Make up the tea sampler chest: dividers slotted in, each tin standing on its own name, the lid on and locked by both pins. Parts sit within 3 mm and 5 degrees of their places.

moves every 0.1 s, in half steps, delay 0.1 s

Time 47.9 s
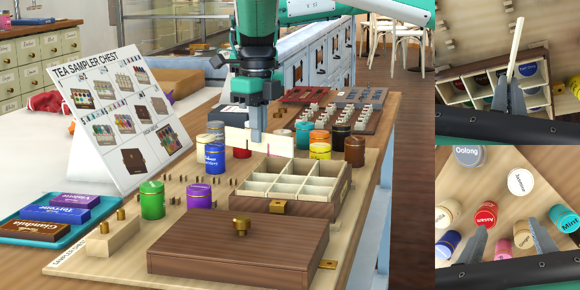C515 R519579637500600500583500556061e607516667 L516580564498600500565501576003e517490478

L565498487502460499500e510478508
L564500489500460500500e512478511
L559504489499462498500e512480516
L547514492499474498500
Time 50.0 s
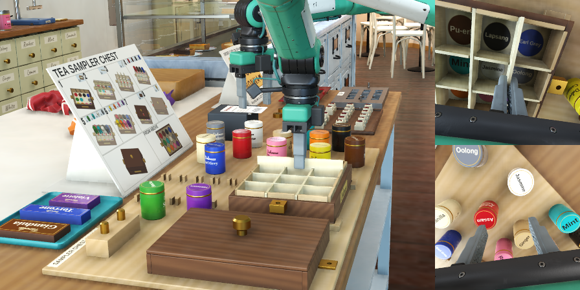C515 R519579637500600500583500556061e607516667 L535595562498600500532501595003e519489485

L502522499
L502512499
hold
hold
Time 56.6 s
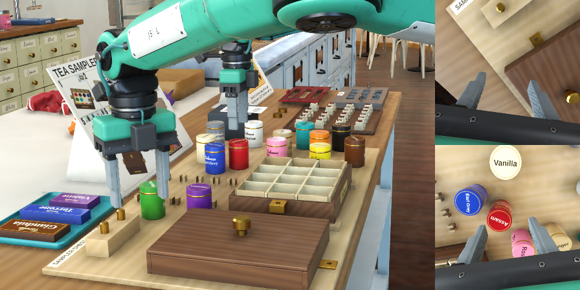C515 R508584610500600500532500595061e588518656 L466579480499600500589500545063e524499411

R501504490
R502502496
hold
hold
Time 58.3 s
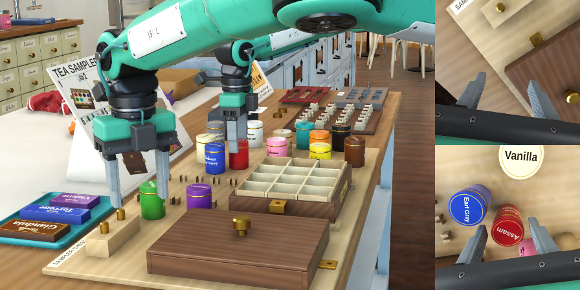C515 R507596607500600500531500595061e586524654 L466579480500600500589500545063e524499411

hold
hold
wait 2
R502482499
R502462499
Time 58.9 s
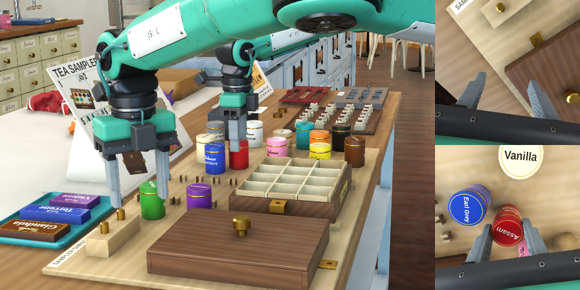C515 R507596607500600500531500595043e586524654 L466579480500600500589500545063e524499411

R502428499
R504408491500502500500
R506412461499510498500e483454485
R508434429499520498500e468462471
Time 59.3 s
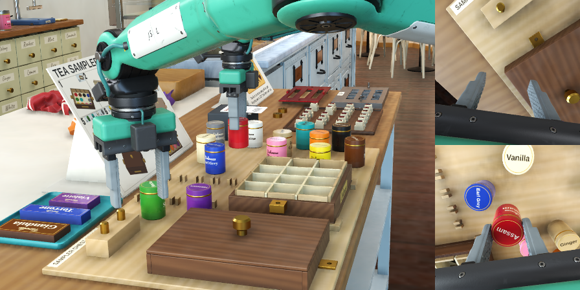C515 R507581605499600500532500595043e587519655 L466579480499600500589500545063e524499411

R508464403500528500500e457480461
R508486391500534500500
R510498388500538500500
R509498386500538500500
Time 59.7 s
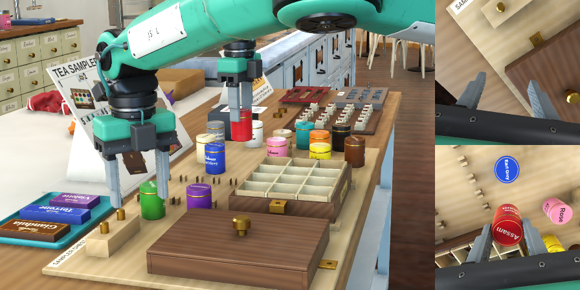C515 R509575585500600501552499586043e580513648 L466579479500600500589500545063e524499411

R511498385501538502500
R511498385500536500500
R512498387498536501500
R510498388498538501500
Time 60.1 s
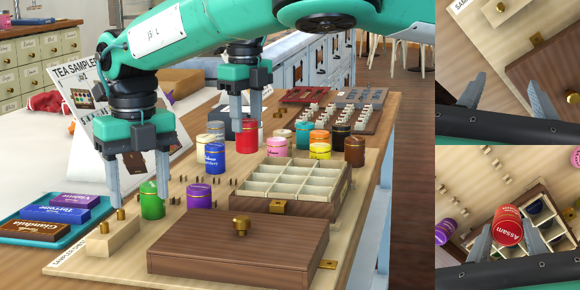C515 R511575561500600501573499569043e569512636 L466579479500600500589500545063e524499411

R510500392501536502500
R510500399500534500500
R506500423498524501500e471498443
R506500449498514501500e481496458
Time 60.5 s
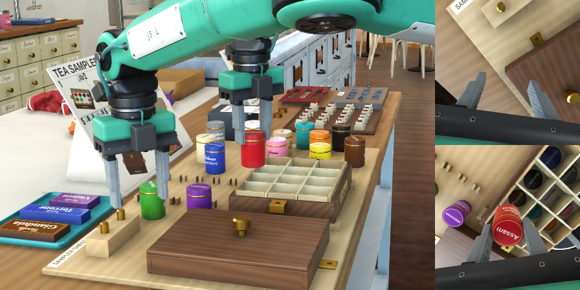C515 R512575539500600501587499548043e560512621 L466580479500600500589500545063e524499411

R505502473
R504504488
R502500496
hold
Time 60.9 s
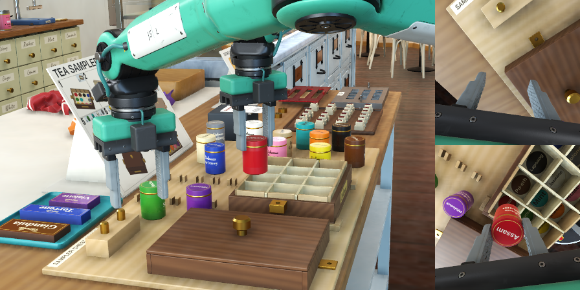C515 R513576534500600501589500545043e557512615 L466579480500600500589500545063e524499411

R503498501
R503498501
R503500501
R503514501
R503532501
R501556502
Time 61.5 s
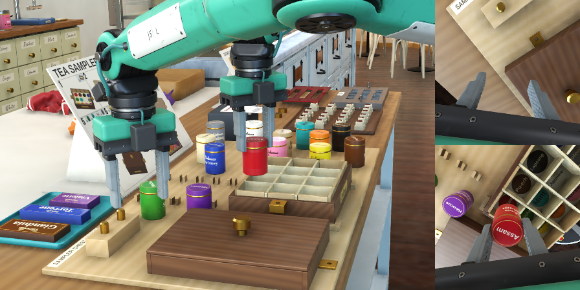C515 R513577533500600501589500545043e557512615 L466579479500600500589500545063e524499411

R501568502
R504562502
R504542502
R504522502
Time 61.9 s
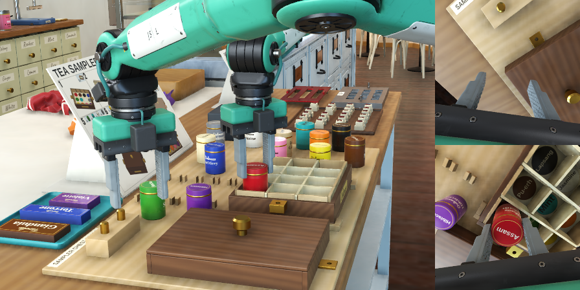C515 R513589533500600501589499545043e557519614 L466580479500600500589500545063e524499411

R501510502
hold
R503500501500500500512
hold
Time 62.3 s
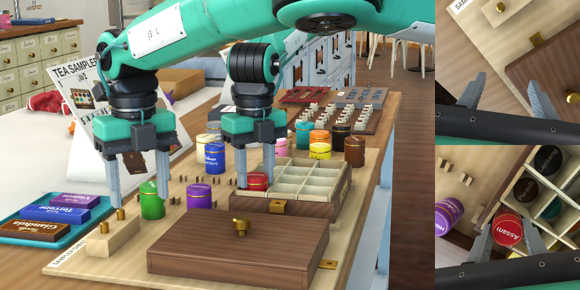C515 R513593534500600501589500545043e557521614 L466579479499600500589500545063e524499411

hold
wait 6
R502498503
hold
hold
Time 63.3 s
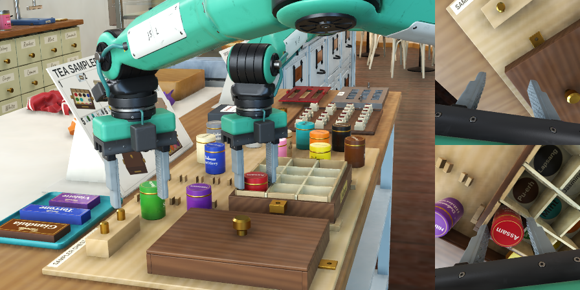C515 R513594534500600501589500545055e557521614 L466579479500600500589500545063e524499411

hold
R503482501
R505464504
R519446519
R536442539
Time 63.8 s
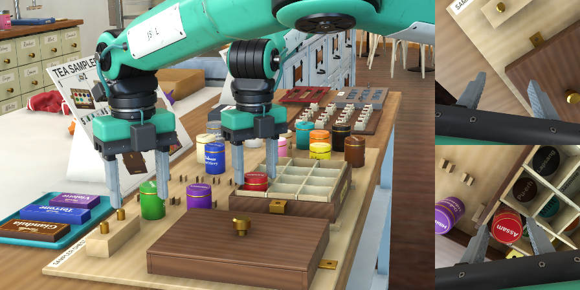C515 R513590534500600501589500545055e557519615 L465580479500600500589500545063e524499411

R554460560
R568484578500500500503
R574498588
R577500589
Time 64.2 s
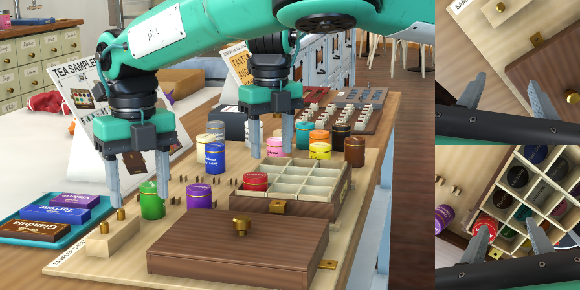C515 R523583545499600501589500545055e564514628 L466579479500600501589500545063e524499411

R576500587e569494587
R577500586e575494585
R576498587e580494579
R576500587
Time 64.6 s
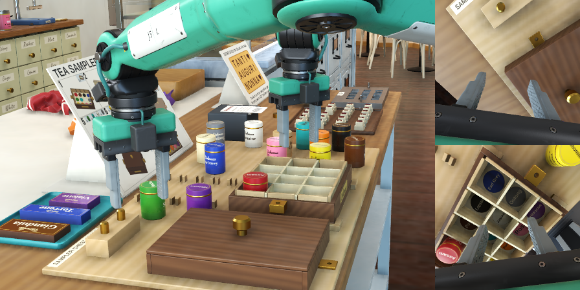C515 R538583563499600501589500545058e578513646 L466579479500600501589500545063e524499411

R577500589
R576498587499500498503
R578500588
R576500587e617502559
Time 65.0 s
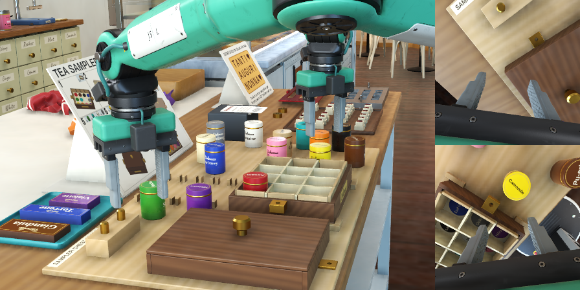C515 R553582581499600500589500545061e598514662 L466579480500600501589500545063e524499411

R573502582e614502547
R567504576e610504537
R552508557e587510526
R533508538
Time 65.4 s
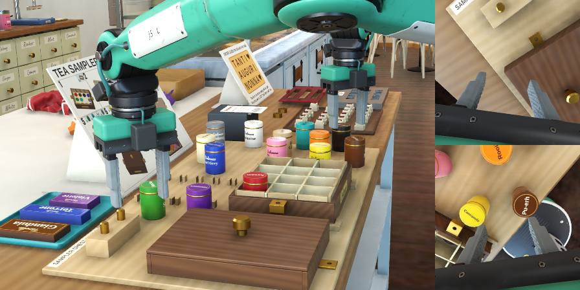C515 R568583598500600500589500545061e623515673 L466579480500600500589500545063e524499411

R517510520
R507508507
R503504501
hold
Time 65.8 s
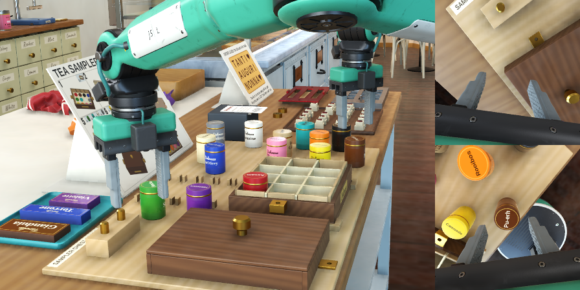C515 R572585604500600500589500545061e631516675 L466579480500600500589500545063e524499411

hold
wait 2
R501498497
hold
hold
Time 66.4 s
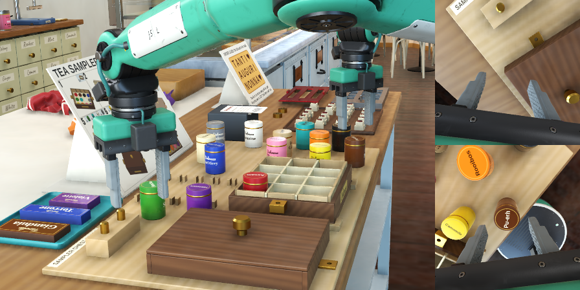C515 R572585604500600500589500545061e631516675 L466579480499600500589500545063e524499411

hold
R502510499
R502524499
R502538499
R502544499
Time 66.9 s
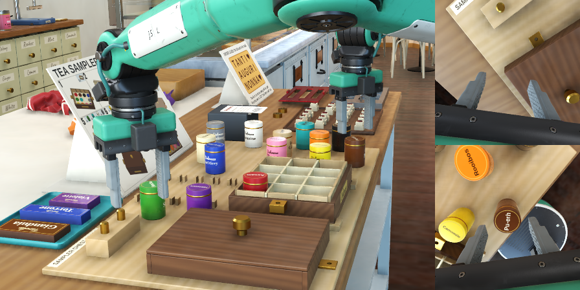C515 R572589604500600500589500545061e630517675 L466579480499600500589500545063e524499411

R502536499
R502524499
R503514501
R503508501
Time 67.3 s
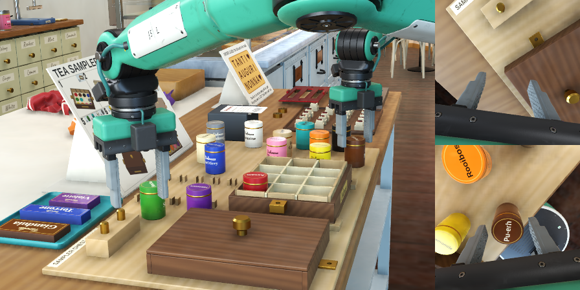C515 R572596603500600500589500546061e629521675 L466579480500600500589500545063e524499411

hold
hold
R500498500501500502474
hold
R502498499
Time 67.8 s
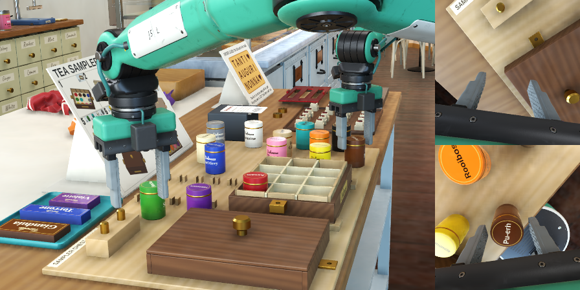C515 R572596604500600500589500545061e629521675 L466579480499600500589500545063e524499411

hold
hold
hold
R502482499
R502462499
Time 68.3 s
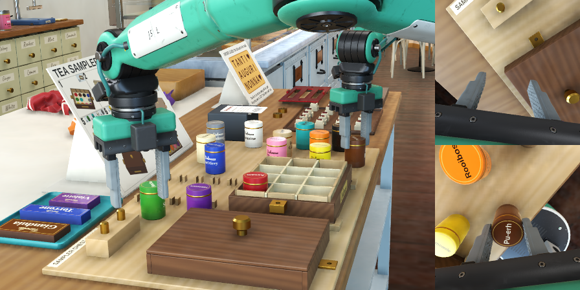C515 R572596604500600500589500545043e629521675 L466579480499600500589500545063e524499411

R502432499e504466500
R499410494
R481406477
R461420456
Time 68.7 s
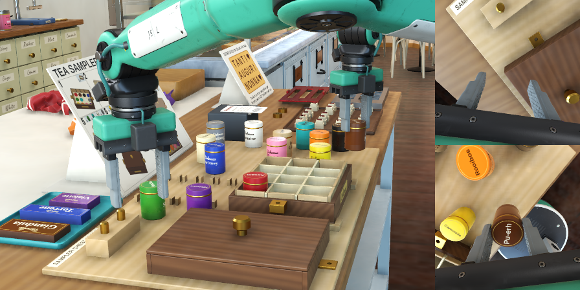C515 R572584603499600500589501545043e630515675 L466579480499600500589500545063e524499411

R439452437
R427478425
R423494418e381482449
R425498417
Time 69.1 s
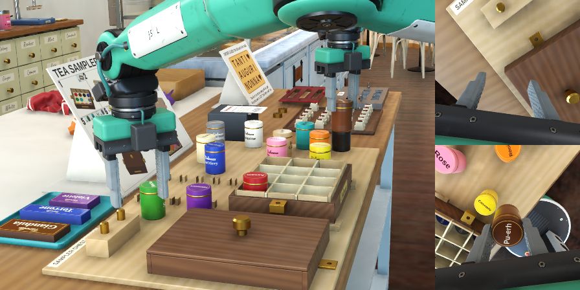C515 R560573592500600501589500545043e612510669 L466580480500600500589500545063e524499411

R425498417
R424498420
R424500420
R424498420e415496424
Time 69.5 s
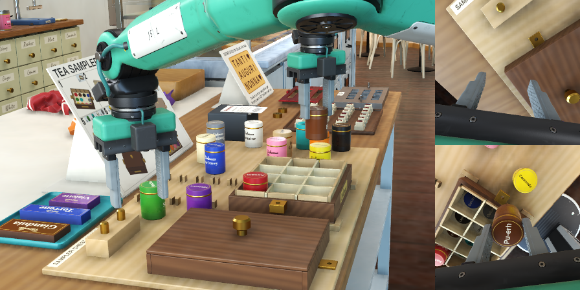C515 R544573575500600501589499545043e589508655 L466579480499600500589500545063e524499411

R424498420
R424498420
R427502425
R435506434
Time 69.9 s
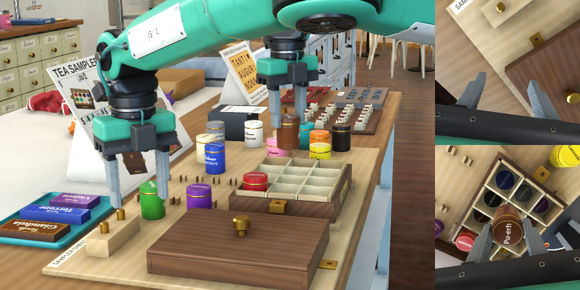C515 R528573558500600501589499545043e572507639 L466579479499600500589500545063e524499411

R453512451
R471514473
R489512490
R497508499
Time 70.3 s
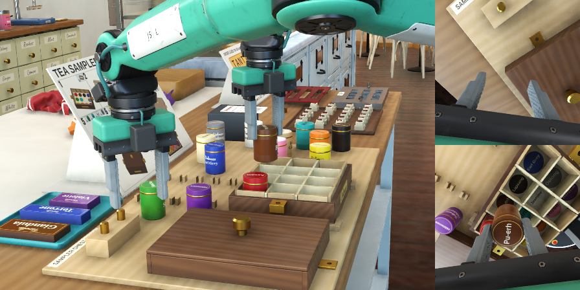C515 R518575546500600501589500545043e564509627 L465580479500600501589500545063e524499411

hold
hold
R502500499
hold
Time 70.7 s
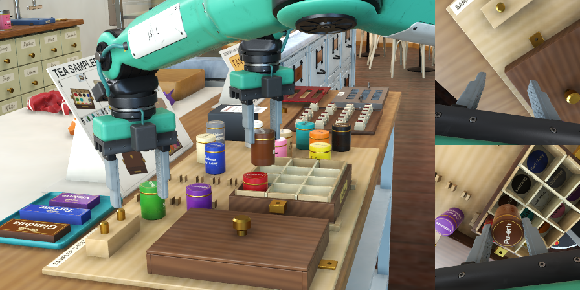C515 R517576546500600501589500545043e563510626 L466579479500600500589500545063e524499411

R503502501
R502514503
R502532503
R502554503
